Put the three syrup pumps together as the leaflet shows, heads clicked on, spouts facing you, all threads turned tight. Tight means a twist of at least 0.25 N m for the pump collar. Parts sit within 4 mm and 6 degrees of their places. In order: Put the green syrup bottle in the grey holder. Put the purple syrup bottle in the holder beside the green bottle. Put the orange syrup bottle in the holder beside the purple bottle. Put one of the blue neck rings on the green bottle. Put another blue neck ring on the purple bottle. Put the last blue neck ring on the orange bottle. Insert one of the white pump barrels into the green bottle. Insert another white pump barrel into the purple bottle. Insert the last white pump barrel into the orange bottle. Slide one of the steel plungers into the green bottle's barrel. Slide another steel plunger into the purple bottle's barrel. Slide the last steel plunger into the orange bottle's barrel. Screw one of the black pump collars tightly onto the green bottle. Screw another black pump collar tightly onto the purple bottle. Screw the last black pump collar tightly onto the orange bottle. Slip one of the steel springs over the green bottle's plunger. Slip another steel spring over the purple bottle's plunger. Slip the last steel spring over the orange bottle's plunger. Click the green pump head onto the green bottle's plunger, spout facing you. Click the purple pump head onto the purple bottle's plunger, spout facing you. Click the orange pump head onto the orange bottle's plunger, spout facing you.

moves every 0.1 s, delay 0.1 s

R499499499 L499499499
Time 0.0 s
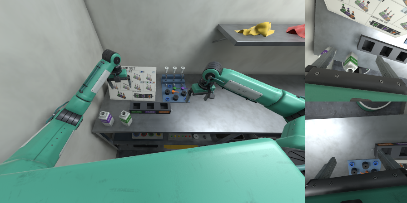C554 R566627346500600500401500487110e642581293 L445626375500600500599500512110e398608303 E493553

B499498503
B496493512
B493486524
B490478536
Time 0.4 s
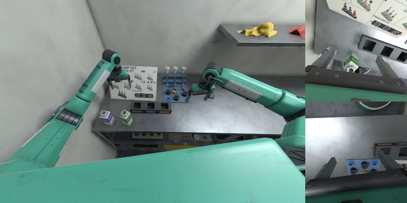C554 R566627346500600499401500487110e643581291 L446626375500600500599500512110e399608304 E493553

B487471547
B484465557
B482461565
B480457572
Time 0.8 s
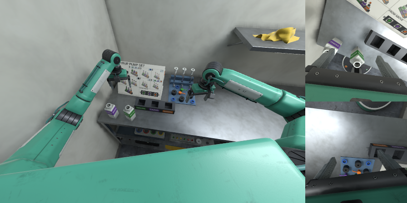C554 R566627346500600499401500487110e642581290 L445626375500600500599500512110e399608306 E493553

B480454576
B479451579
B479451580
B479453577
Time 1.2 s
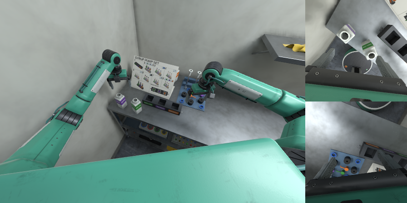C554 R566627346500600499401500487110e642581290 L445626375500600500599500513110e399608307 E493553

B480455575
B482458569
B484463562
B485468553
